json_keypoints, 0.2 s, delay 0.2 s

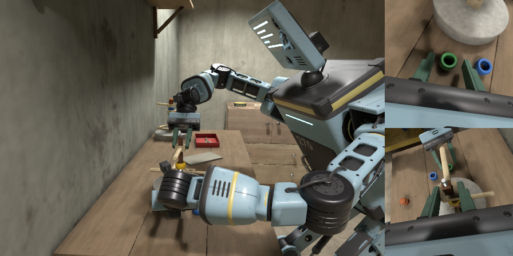R 577 -36 949, 24 73 -65, 95 -31 0, 32. L 625 126 808, -5 -76 -64, -100 6 1, 53. Base. Camera 705 884 1225, -17 -96 -23, -98 18 0
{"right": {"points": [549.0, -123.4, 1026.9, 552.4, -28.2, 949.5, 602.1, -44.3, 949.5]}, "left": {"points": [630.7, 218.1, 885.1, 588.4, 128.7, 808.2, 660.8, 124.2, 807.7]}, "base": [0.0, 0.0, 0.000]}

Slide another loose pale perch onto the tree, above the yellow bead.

{"right": {"points": [549.2, -123.4, 985.5, 557.1, -29.6, 908.1, 598.0, -42.8, 908.1]}, "left": {"points": [630.4, 211.0, 875.0, 590.5, 121.4, 798.1, 657.9, 117.2, 797.6]}, "base": [0.1, 0.0, 0.000]}
